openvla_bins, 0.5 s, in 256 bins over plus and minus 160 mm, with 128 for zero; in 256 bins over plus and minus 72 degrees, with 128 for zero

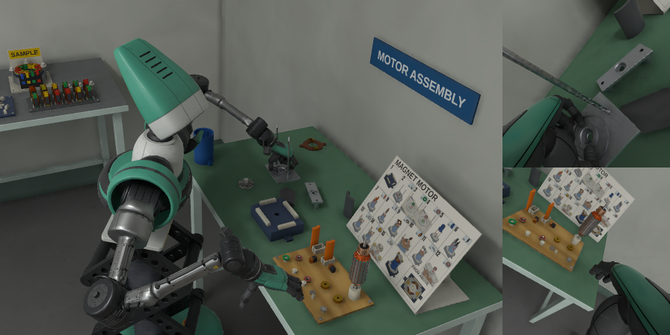R 45 325 1329, -2 84 55, 94 -17 31, 96, tips 16 -23 118, 21 116 118, 4 117 119, -12 117 116, -28 113 96. L 114 13 2019, -6 77 63, -98 7 -18, 17, tips 17 -25 107, 17 -70 108, 6 -45 63, -10 -43 57, -22 -41 52. Base. Camera 1161, 3 -84 -54

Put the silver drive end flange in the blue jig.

128 128 128 128 128 128 255 128 128 128 128 128 128 128 128 128 128 128 128 128 128 128 123 146 84 128 126 127 6 127 127 128 128 128 128 128 128 128 128 127 127 128 127 127 128 128 128
